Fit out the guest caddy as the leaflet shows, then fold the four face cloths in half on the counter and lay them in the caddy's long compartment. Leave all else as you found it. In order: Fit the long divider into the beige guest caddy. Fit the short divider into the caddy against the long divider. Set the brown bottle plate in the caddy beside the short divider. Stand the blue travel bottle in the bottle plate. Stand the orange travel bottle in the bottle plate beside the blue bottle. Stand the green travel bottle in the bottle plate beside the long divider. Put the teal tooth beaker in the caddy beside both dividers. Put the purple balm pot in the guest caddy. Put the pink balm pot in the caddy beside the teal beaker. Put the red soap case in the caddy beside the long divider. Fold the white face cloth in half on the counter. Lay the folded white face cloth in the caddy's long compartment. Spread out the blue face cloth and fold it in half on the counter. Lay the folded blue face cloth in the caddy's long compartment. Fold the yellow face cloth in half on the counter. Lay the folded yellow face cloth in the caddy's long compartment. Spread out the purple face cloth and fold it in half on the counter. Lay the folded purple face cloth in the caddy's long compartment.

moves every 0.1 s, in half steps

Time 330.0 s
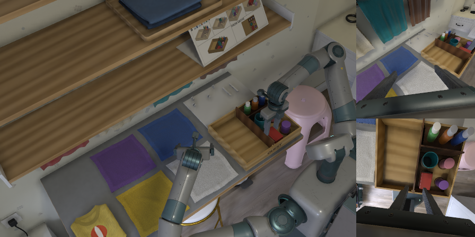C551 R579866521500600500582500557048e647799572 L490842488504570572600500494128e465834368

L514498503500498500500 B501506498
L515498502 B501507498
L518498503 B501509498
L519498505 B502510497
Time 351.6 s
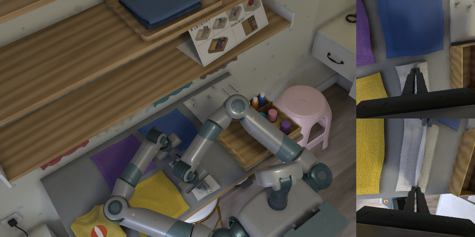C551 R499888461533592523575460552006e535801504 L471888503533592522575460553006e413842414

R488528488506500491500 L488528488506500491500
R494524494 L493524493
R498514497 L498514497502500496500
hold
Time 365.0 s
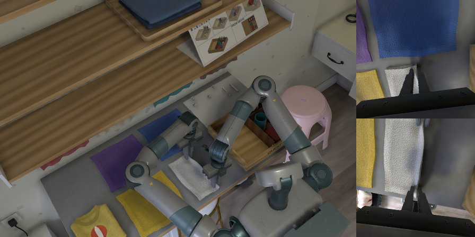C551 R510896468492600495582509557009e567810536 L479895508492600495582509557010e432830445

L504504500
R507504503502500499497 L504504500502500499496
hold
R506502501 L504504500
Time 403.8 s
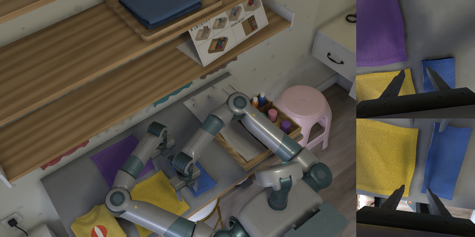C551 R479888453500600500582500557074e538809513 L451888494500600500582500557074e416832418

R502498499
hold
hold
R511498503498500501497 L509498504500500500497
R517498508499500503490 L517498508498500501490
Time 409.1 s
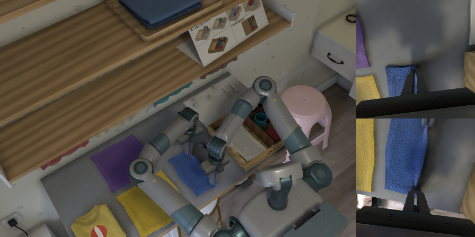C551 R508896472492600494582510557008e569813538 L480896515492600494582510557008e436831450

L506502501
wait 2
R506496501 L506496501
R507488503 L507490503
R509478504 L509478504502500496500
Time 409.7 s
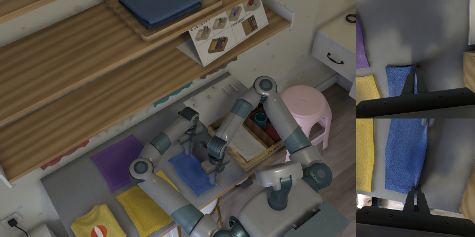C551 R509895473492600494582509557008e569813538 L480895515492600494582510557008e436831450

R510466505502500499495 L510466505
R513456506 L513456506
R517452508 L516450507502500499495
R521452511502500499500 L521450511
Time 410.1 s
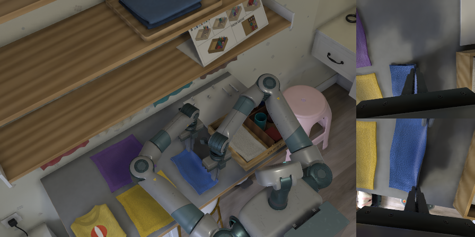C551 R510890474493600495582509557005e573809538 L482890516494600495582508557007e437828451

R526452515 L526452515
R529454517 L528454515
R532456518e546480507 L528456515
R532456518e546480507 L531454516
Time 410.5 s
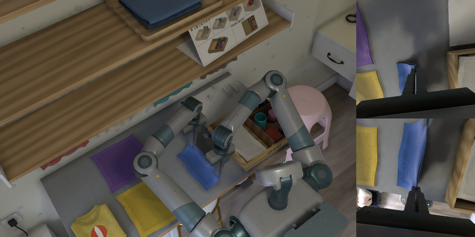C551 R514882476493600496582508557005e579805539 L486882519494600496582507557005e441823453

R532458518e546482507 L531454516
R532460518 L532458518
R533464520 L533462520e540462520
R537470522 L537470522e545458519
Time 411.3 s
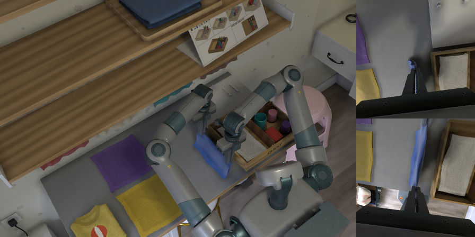C551 R528871485493600496582508557005e597802542 L499871527494600495582508557005e455813461

R546494528 L546494528
R547494530e561512512 L546492528
R546494528 L546492528
R546494528 L547492527
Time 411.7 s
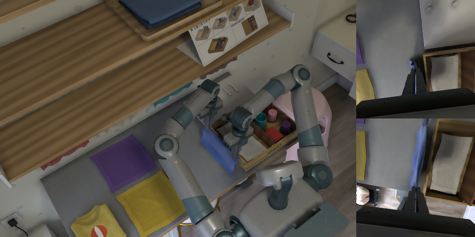C551 R536870490493600495582508557005e608804544 L506870533494600495582508557005e463813466

R546494528 L546494528
R546496528501500497500 L546496528
R546500528 L546500528502500499500
R545504527e556518503 L545504527
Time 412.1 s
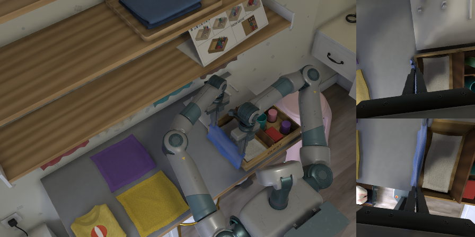C551 R542869495493600495582508557005e618807546 L513869537494600495582508557005e472813471

R546506528502500496500 L543506528503500498500
R546506528 L543506528
R546508528502500496500 L546508528503500498500
R546510528 L544510529503500498500
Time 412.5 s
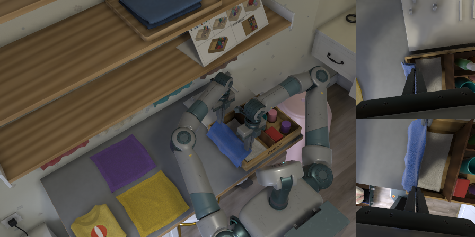C551 R551871501495600496582506557005e627810546 L522871543495600496582506557005e480815474

R546512528502502496500 L544512529503500498500
R542514526504500495500 L543514528504500495500
R539520525504500495500e541520498 L541518524504500495500
R538526524506500494500 L538524524506500494500
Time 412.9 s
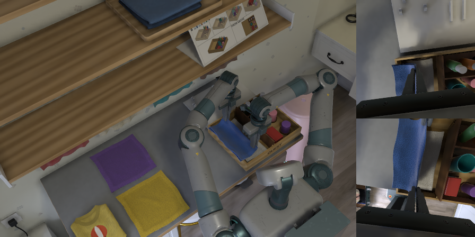C551 R559874506497600497582504557005e636815546 L530873549497600498582504557005e487817478

R538530524 L537530522506500494500
R537532522504500495500 L534534521
R534536521504500495500 L531536521504500495500
R529540517 L530540519
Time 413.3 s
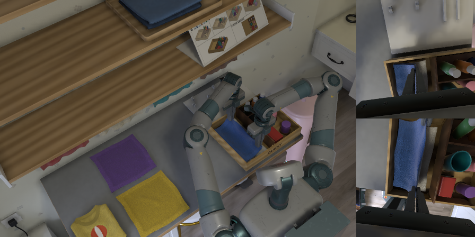C551 R565880511500600500582501557005e642819546 L536879553500600500582500557005e492821480

R524542516 L526542515
R521540511 L522540512
R518536510 L518536510
R514528508 L513528506
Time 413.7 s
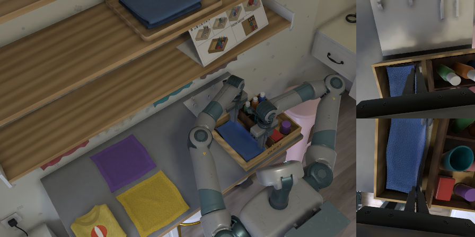C551 R569887513500600500582500557005e647825546 L540887556501600501582499557005e496826482

R509520504e515514498 L509520504
R506512501e511506498 L506510501
L502504499
hold
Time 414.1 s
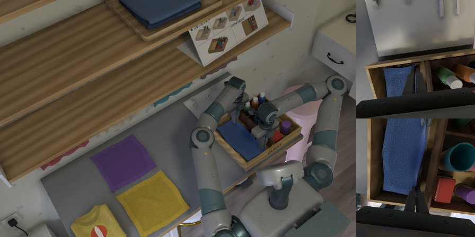C551 R570890514500600500582500557005e649826545 L541889557500600501582499557005e497828483

hold
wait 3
R498498497
R497496495 L498498497
hold
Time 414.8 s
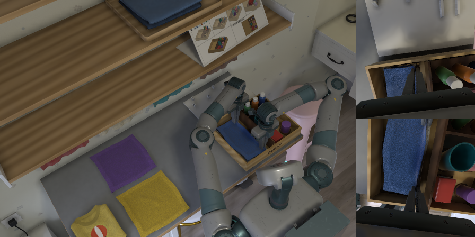C551 R570890514500600500582500557005e648826546 L541890557500600501582499557005e497828483

hold
hold
hold
R499498498500500500517 L500496496500500500518
R499496498 L500494496
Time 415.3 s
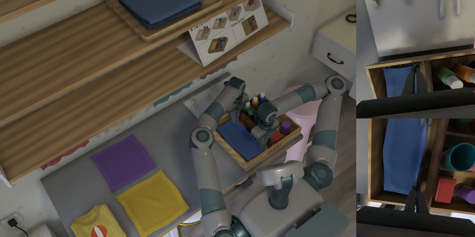C551 R570890514500600500582500557015e648826546 L541890557501600501582499557019e497828483

R498488497 L500486496
R497478495 L498478497
R493462493 L493462493500502500500
R488452488500500500504 L487452487498502501503
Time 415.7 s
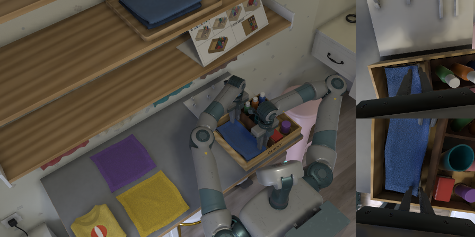C551 R570887514500600500582500557022e647824545 L541887556501600501582499557023e497826482

R472448477 L471448476
R456452466e444456504 L456452463
R442458456 L444458455
R435462451500500500505 L436462450499500498505
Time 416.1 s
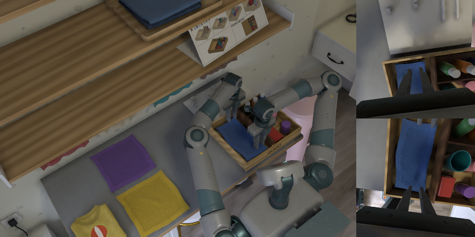C551 R564879510500600500582500557026e639817546 L535879552500600500582500557026e490821479

R434474449 L435474448
R433484448e408466503 L434484446
R433494448e404468500 L433494445500500500500e417488464
R429496445500500500504e402470497 L430496444500500500504
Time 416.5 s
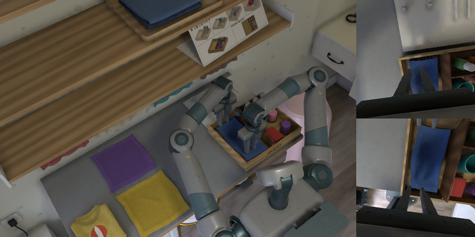C551 R554875502500600500582500557031e623810546 L525875544501600500582500557031e475818474

R430498444e404476496 L430498444
R429500445e403480491 L430498444
R430500447e404482489 L432500446
R430504447498500501503e406484485 L432502446500500500503
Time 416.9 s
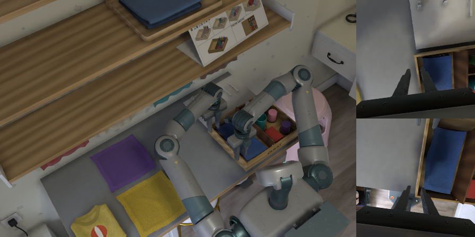C551 R540876492501600500582499557035e605805544 L511875534500600500582499557035e460817466

R430506444 L432506446
R430510444 L430508447
R430510444 L430510447
R430512447 L432510446
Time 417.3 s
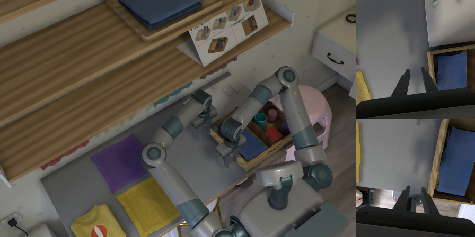C551 R528877483501600500582499557038e589803541 L499877525500600501582499557038e448818457

R432512446e411496470 L432512446
R432512446500500500503 L432512446498500501503
R433512448 L432512446
R432512446501500502504 L434512446
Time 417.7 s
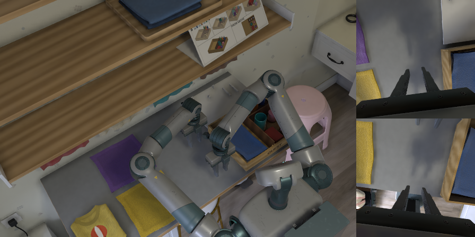C551 R517879475501600500582499557041e573802535 L489879517500600501582499557041e437820448

R433512448 L433512448
R433512448e424506460 L433512448
R433512448e427506458 L433512448
R433512448e428508455 L434512446500500500503e454512437
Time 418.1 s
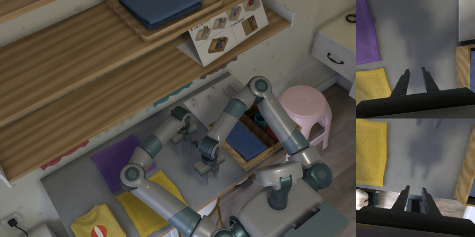C551 R504882465501600500582499557042e559802528 L475882507500600500582500557041e428823437

R433512448e430510454 L434512446e459512436
R433512448498500501503e431514453 L434510446e460512435
R433512448e435514451 L434510449
R433512448 L434512449
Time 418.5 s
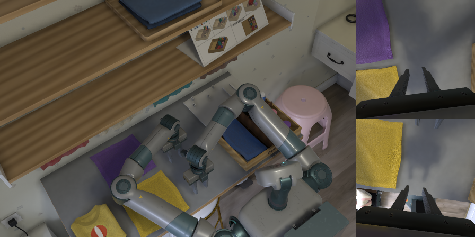C551 R493884458501600500582499557045e547804519 L465884500500600501582499557044e420825425

R433512448 L434512449
R434512449 L435512448
R436516450 L436516450498500501503
R440520452 L440520452
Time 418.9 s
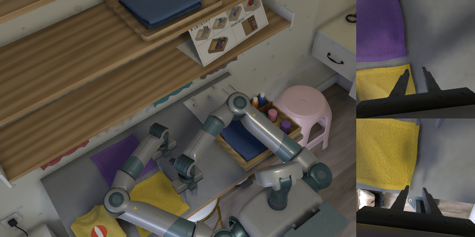C551 R480887448501600500582499557045e536807509 L452886490501600501582499557047e415828414

R449530459 L447530460
R457536468 L458536467
R469536477 L471534476e487518468
R481528484 L481528484
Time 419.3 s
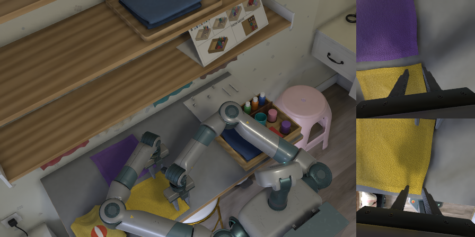C551 R471893441501600500582499557045e529812503 L443893484500600500582500557047e411832406

R490514492 L490514492
hold
R502500499
hold
hold
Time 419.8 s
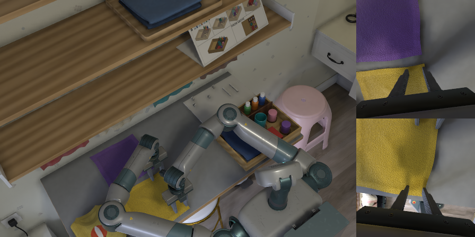C551 R470895440500600500582500557045e527813501 L442895483500600500582500557047e411833404

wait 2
R506498501 L506498501
hold
L506498501
hold
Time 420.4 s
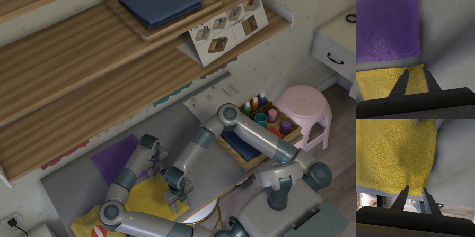C551 R470895441500600500582500557045e527813502 L442895483500600500582500557047e411833404

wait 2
R503500501
R503502501 L503500501
R504504500 L503504501
R504506500 L506506501
R504506500 L504506500
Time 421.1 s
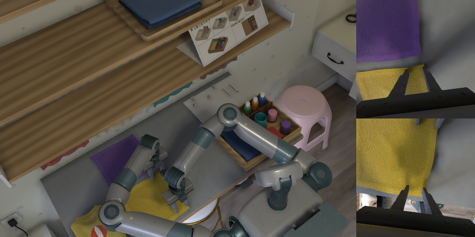C551 R470895441501600500582500557045e527813502 L442895483500600500582500557047e411833405

R503506501 L504504500
R503504501 L504504500500500500497
R503504501 L504506500500500500496
R503504501 L503504501
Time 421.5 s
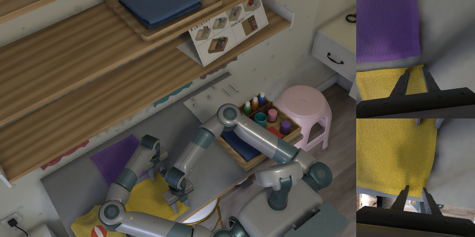C551 R470896441500600500582500557044e527814502 L443896483500600500582500557043e411834405

L503504501500500500503
R503504501500500500490 L503502501499500498490
L503504501500500500490
L502504499
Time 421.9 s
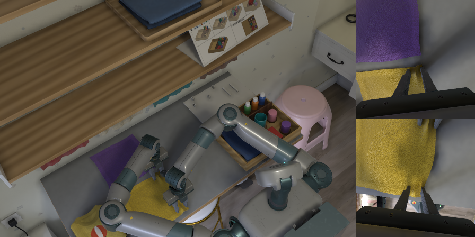C551 R470896441500600499582500557035e527814502 L443896483500600500582500557034e411834405

hold
R503504501502500499490 L502504499500500500490
R503502501502500499490
R503504501502500499497
